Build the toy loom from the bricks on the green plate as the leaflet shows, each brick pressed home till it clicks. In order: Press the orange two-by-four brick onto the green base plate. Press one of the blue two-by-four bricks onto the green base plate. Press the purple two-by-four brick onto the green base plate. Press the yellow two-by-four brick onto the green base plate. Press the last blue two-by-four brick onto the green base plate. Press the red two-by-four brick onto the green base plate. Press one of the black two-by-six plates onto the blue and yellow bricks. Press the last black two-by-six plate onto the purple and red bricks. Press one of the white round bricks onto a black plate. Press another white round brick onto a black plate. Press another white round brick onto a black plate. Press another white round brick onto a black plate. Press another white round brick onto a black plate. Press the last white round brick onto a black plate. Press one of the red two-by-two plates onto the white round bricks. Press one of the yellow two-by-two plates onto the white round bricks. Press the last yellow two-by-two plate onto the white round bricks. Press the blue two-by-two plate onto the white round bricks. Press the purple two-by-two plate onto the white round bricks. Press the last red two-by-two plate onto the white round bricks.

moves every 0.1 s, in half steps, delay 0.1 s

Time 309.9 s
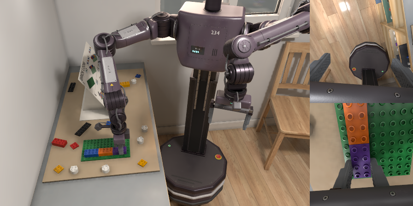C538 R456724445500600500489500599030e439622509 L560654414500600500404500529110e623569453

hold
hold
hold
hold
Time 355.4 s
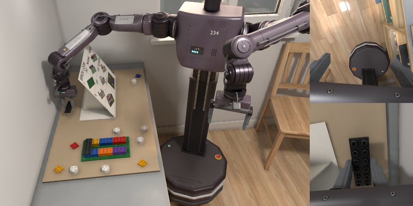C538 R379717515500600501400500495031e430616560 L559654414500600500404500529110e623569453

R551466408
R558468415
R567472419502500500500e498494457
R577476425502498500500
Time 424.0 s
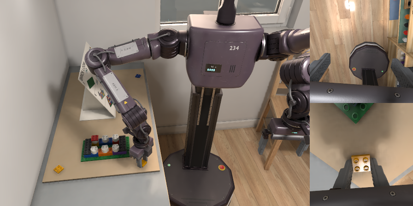C538 R481727429501600500558499582031e437624479 L594654382500600500400500506110e647569434

hold
R502478501
R502458501
R501450504
R499450504500498500500
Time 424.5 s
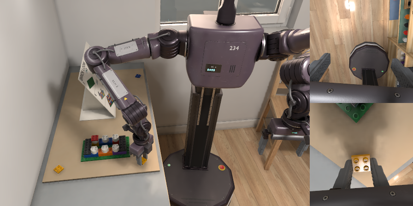C538 R481721429501600500558500582031e437623480 L594654382500600500400500506110e647569434

R486452518500486500500
R468454532500474502500
R453466546500468502500
R445480554500464500500
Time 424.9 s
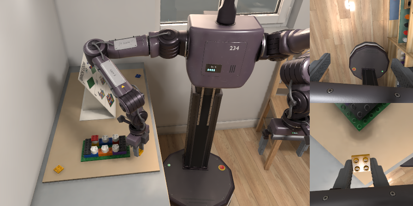C538 R477711434500600500546500589031e435618487 L594654381500600500400500506110e647569434

R442490559500462500500
R440496559500462500500
R440498559500462500500e507476576
R439500557500462500500e513478573
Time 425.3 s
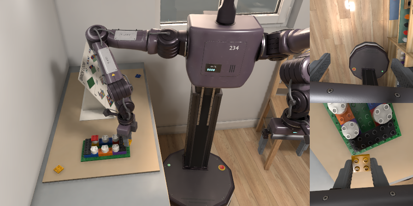C538 R463710446500600500519500598031e435611505 L594654382500600500400500506110e647569434

R441502555498464500500e516474562
R446506552500468502500
R460508540500474502500
R473510527500482500500
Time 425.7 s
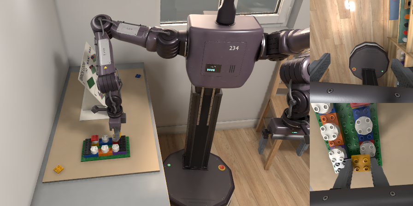C538 R451711458500600500494500600031e438605520 L594654382500600500400500506110e647569434

R489506513500490500500
hold
R502498501
hold
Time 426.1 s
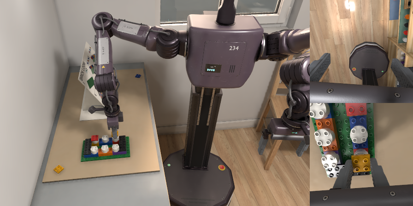C538 R449712460500600500487500599031e440603522 L594654382500600500400500506110e647569434

hold
R502504501
R502510501
R502510501
R502508501
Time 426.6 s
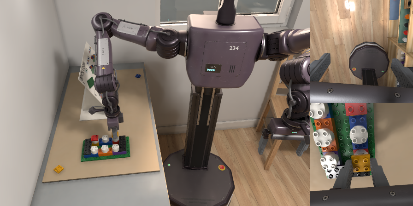C538 R449714460500600500487500599031e439604522 L594654382500600500400500506110e647569434

R502506501
R502506501
hold
hold
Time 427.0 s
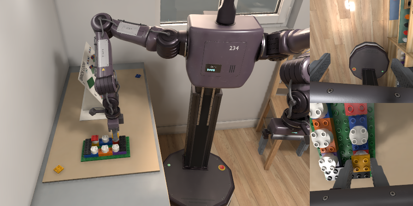C538 R449715460500600500487500599031e439604521 L594654382500600500400500506110e647569434

hold
R502508501
R500514502
R500518502
R500520502
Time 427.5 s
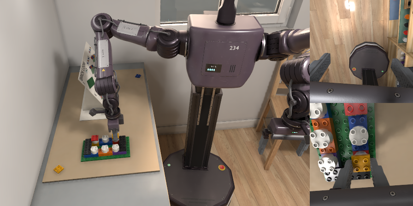C538 R449716460500600500488500599031e439604520 L595654382500600500400500506110e647569434

hold
hold
hold
hold
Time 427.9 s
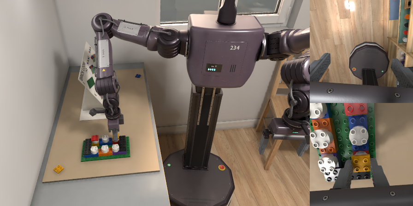C538 R449716460500600500488500599031e439604520 L595654382500600500400500506110e646569434

R502510501
R500500502500500500515
R500498502
hold
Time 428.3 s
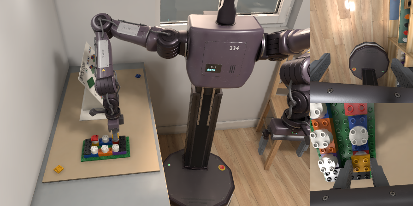C538 R449716460500600500487500599031e439604520 L594654381500600500400500506110e646569434

hold
hold
hold
hold
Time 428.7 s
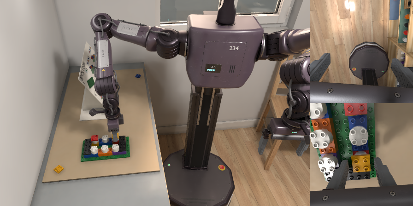C538 R449716460500600500488500599046e439604520 L594654382500600500400500506110e647569434

R502498501
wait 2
R502484501
R498470499
R469470481499488502500
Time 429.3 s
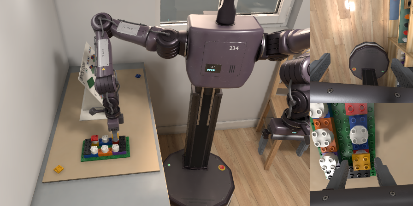C538 R449714460500600500487500599046e439604521 L594654382500600500400500506110e647569434

R439476459497474507500e492514485
R419486445498468509500
R410494439496466511500
R410498439496466511500
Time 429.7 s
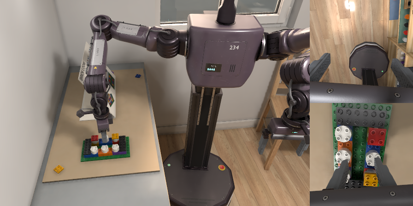C538 R434710451495600498469500595046e438605519 L594654382500600500400500506110e647569434

R409498437494466510500
R410496439494464510500
R410496439494464512500
R411498436492464510500
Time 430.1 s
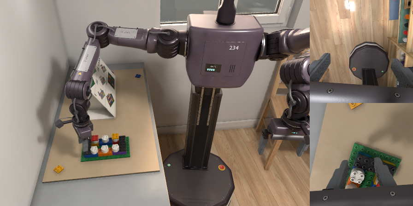C538 R413709437489599493445500583046e435609509 L594654382500600500400500506110e647569434

R411500436492466508500
R417508441492466508500
R429520449492468508500
R453530466494476508500
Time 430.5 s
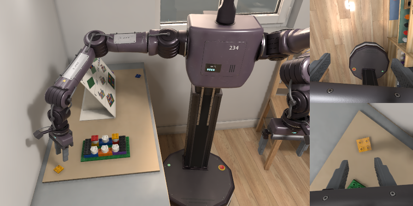C538 R394711423487598484425501566046e434614498 L594654382500600500400500506110e647569434

R480532484495486505500
R495520497497492503500
hold
R503498503
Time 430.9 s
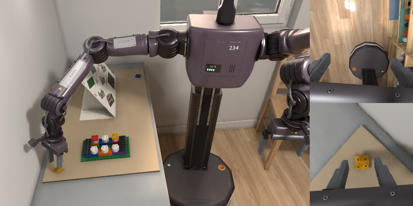C538 R389717420486597480419500558046e435618492 L594654382500600500400500506110e647569434

hold
R502502501
R502520501
R502538501502500500500
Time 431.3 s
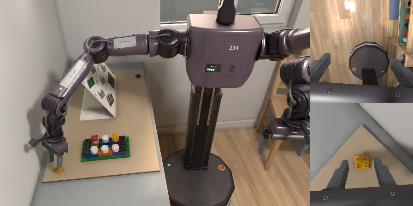C538 R389718420486597480419500558046e435618492 L594654382500600500400500506110e647569434

R502540501
R504528499500500500460
R503516503500500500460
R501504504500500502460
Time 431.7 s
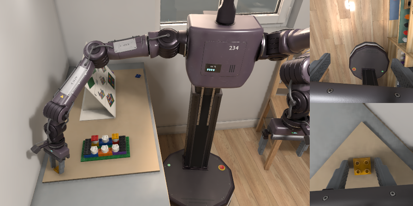C538 R389726420487597481419500558046e435621488 L594654381500600500400500506110e647569434

R503500503500500502460
R504498501500500500469
hold
R502498501
hold
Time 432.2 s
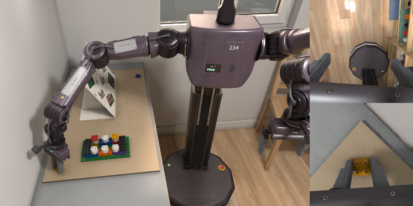C538 R389726420486597481419500558031e435621488 L594654382500600500400500506110e647569434

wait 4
R502478501
R502458501498500500500
R501448504
R505450505500502500500
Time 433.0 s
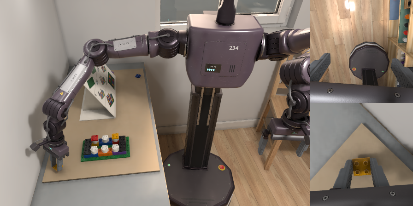C538 R389721420486597481419500558031e435619490 L594654381500600500400500506110e647569434

R515452511500514500500
R527458518500524500500
R543468525500530500500
R553476533500534498500
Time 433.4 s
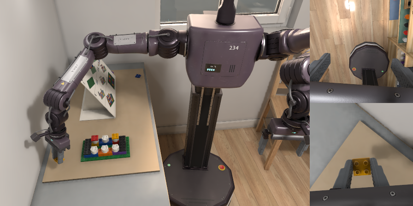C538 R393712422484597482426500568031e434615496 L594654382500600500400500506110e647569434

R556484536500536498500
R556492536500536500500e500492527
R558498536500536500500e501496522
R558498536500536500500e500498518
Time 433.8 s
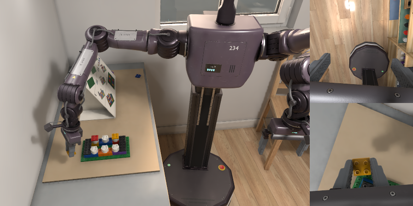C538 R405709429479597487448500585031e435611504 L594654382500600500400500506110e647569434

R558498536500534500500
R558500536500534500500
R555504534500534500500
R548508532502530500500
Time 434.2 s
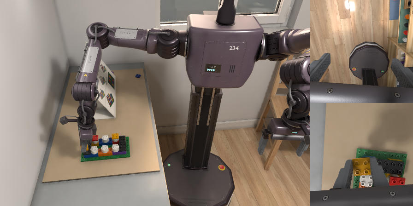C538 R418709437477597493472500596031e435610509 L594654382500600500400500506110e647569434

R538510524502524500500
R526508516500516500500
R514504509500508500500
R505500505
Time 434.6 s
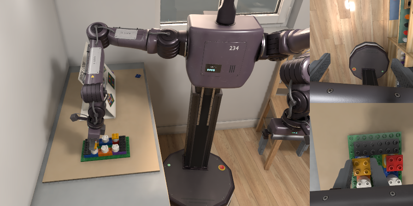C538 R425711441476597497487500599031e435609509 L594654382500600500400500506110e647569434

hold
hold
R500504502
R498510500
R500510500
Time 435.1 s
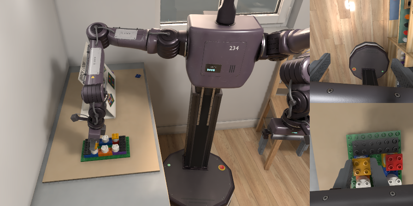C538 R425712441476597497488500599031e435610508 L594654382500600500400500506110e647569434

R502506501
R502506501
R502506501
hold
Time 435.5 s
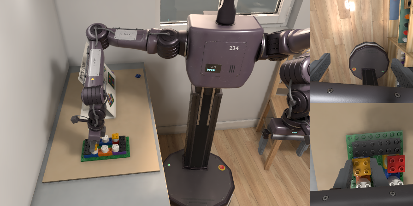C538 R425714441476597497488500599031e435610507 L594654382500600500400500506110e647569434

hold
hold
R502500501
R504496501
R502498501
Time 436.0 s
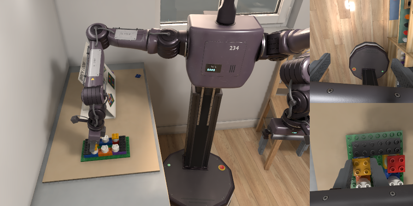C538 R425714441476597497488500599031e435610507 L594654382500600500400500506110e647569434

R502504501
R503504503
hold
hold
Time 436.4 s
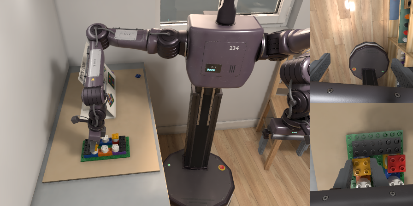C538 R425714441476597497488500599031e435610507 L594654382500600500400500506110e647569434

R502508501
R502514501
R502520501
R502520501
hold
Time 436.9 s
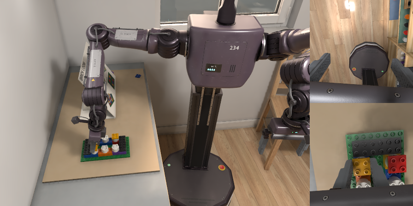C538 R425715441475597497488500599031e435610507 L595654382500600500400500506110e647569434

R503522503
hold
hold
R503510503
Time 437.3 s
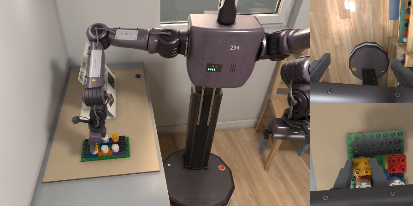C538 R425715441475597497488500599031e435610506 L595654382500600500400500506110e646569434

R501500504500500498515
R503498503
hold
hold
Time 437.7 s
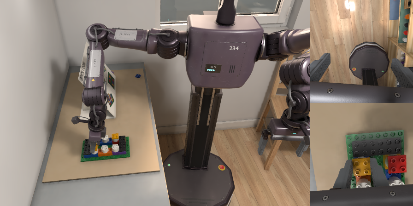C538 R425715441475597497488500599031e435610507 L594654381500600500400500506110e647569434

hold
hold
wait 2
R500484502
R503472505500500498500
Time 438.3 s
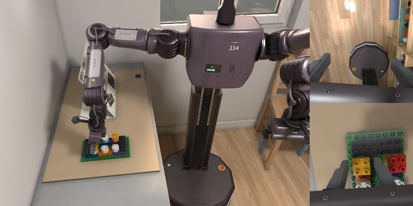C538 R425715441476597497488500599046e435610507 L594654382500600500400500506110e647569434

R514472534501498496500
R526478566501496496500
R533486587501494494500e520468569
R535494597500494492500e528468576
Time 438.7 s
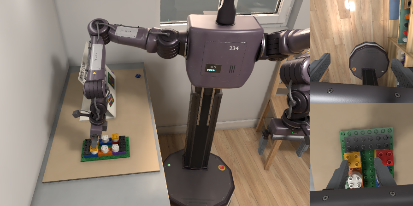C538 R427710448478597497486500599046e437606515 L594654381500600500400500506110e647569434

R535498599500494492500e534464576
R537500596502494491500e539462569
R537500596502494491500e544460564
R537500598503492493500e549460562
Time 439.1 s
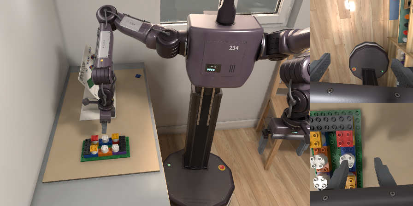C538 R435709469484599496482501598046e445597532 L594654382500600500400500506110e647569434

R537500598503492493500e552460556
R535502597502494491500e555462549
R533508591502494491500
R531514581501494494500e532458507
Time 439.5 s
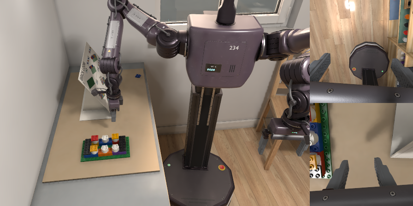C538 R443710490490599497476500597046e457588545 L594654382500600500400500506110e647569434

R522520559501496496500e506460482
R513522536501498496500e487478472
R506514517e487492480
R504504507
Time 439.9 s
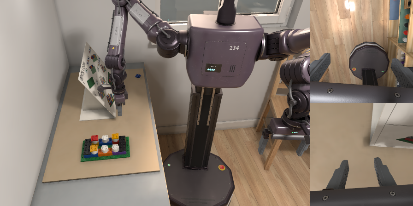C538 R448714503494600498473500596046e460581544 L594654382500600500400500506110e646569434

hold
hold
hold
hold
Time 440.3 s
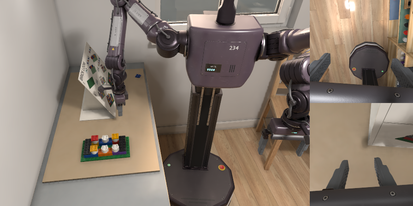C538 R449715503495600498473501596046e460580543 L594654382500600500400500506110e647569434

B500500497
B498499489
B496498476
B493497463
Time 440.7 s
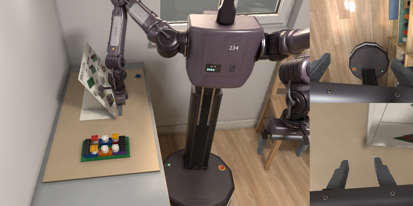C538 R449715505494600498475500597046e460580545 L593654381500600500400500507110e645569433

B491497452
B489497442
B489496435
B488495430
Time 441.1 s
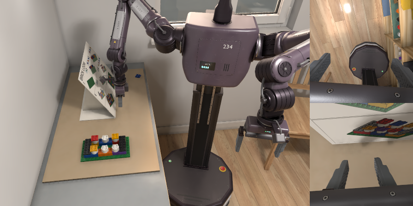C538 R448715526494600499488500599046e465580563 L573654383500600500402500521110e633569427

B487495427
B486496425
B487496426
B488496430
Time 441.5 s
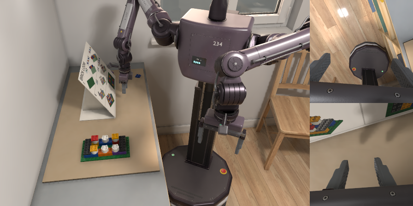C538 R452715557494600500511500599046e478580590 L543654390500600500409500542110e611569420

B489496436
B490496443
B491497453
B493498464
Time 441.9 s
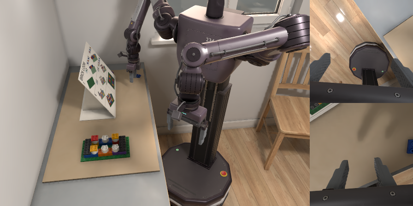C538 R463715584494600501530501595046e494580611 L519654403500600500420500560110e591569418

B496498476
B498499488
hold
hold
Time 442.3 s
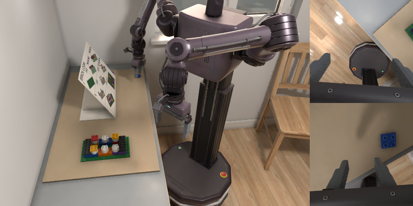C538 R469715595494600502538501593046e502580619 L510654409500600500425500566110e583569419

hold
hold
hold
R501492522500498498500e494484491
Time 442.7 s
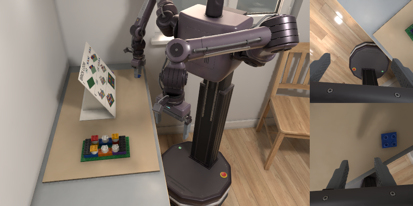C538 R469715594494600502538500593046e502580619 L510654409500600500425500566110e583569419

R500488545499498496500e485468481
R498492560499496494500e471466474
R497500566499494494500e459474473
R499508556497496497500e456488479
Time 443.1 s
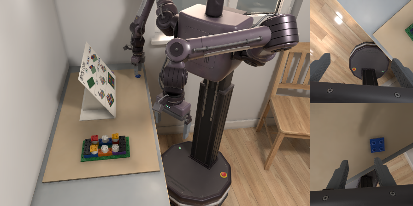C538 R468713603497600501536500593046e499575615 L510654409500600500425500566110e583569419

R501514539497498497500
R502510518
R503502505
hold
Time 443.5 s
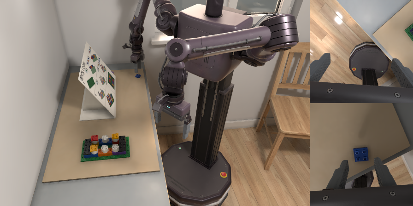C538 R468716612500600499534501594046e492574613 L509654409500600500425500566110e583569419

hold
hold
hold
R501530498500498500500
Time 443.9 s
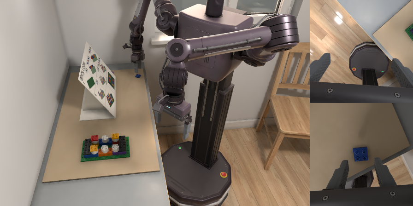C538 R468716612500600500534500594046e492574613 L510654409500600500425500566110e583569419

R503558495500496500500
R501554498502496500500
R502532500502498500460
R504514499500500502460
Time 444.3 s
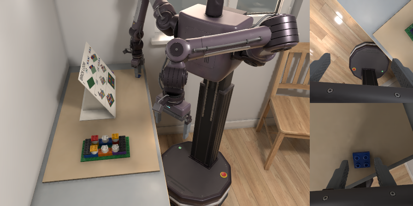C538 R468725611501600500532500595046e486582615 L510654409500600500425500566110e583569419

R504504501500500502460
hold
R502500500500500500469
hold
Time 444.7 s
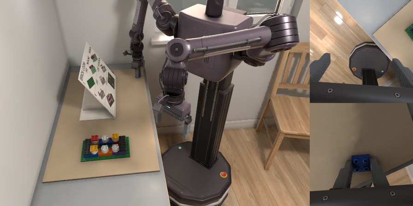C538 R468727611500600501532500595031e484583615 L510654409500600500425500566110e583569418

hold
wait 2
R502496500
R501490494
R502486465501508504500
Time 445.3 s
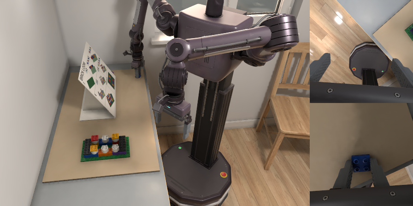C538 R468727611500600500532500595031e485583615 L510654409500600500425500566110e583569419

R502484430501514506500e511498504
R503488407502516508500e503510505
R501492397504516507500e486522503
R500496395503516505500e471534501
